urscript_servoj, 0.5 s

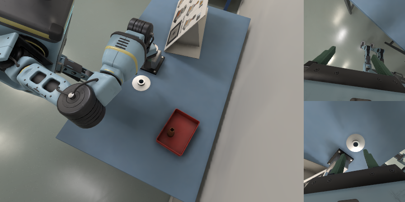R joints 136 37 -96 107 104 -89 127, 478 -152 968, -1 1 -100, -85 -53 0, 54. L joints 51 114 8 129 126 -97 39, 301 384 1082, 0 0 -100, 0 -100 0, 110. Torso joints 365. Base. Camera 526 -622 1616, 0 44 -90, 100 3 2
servoj([2.3815, 0.6514, -1.6840, 1.8745, 1.8135, -1.5594, 2.2201]) # right
rq_move(130) # right
servoj([0.8905, 1.9865, 0.1329, 2.2578, 2.2054, -1.6923, 0.6774]) # left
rq_move(0) # left
set_torso([0.365])
set_base([0.000, 0.000, 0.0000])

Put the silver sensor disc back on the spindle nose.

servoj([2.2958, 0.6691, -1.7816, 1.9232, 1.6938, -1.4325, 2.2612]) # right
servoj([0.8948, 1.9913, 0.1392, 2.2537, 2.2125, -1.6970, 0.6757]) # left
set_torso([0.362])
